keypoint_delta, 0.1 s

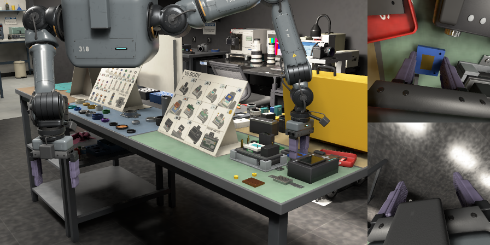R -351 437 1053, 0 100 0, -99 0 15, 94. L 396 488 1392, 0 100 0, -79 0 -61, 47. Base. Camera 1393, 0 26 97, 100 2 0

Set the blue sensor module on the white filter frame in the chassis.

R500500500 L496459500508500506492500494 B500500500
